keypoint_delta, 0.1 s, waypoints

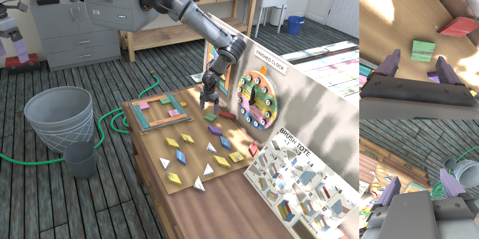R -547 399 822, 0 100 0, -91 0 41, 94. L 179 958 1274, 7 100 -5, 79 -9 -61, 82. Base. Camera 1034, 0 63 78, 100 -1 0

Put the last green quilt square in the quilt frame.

R500501500 L500530500500500499500500501 B500500500
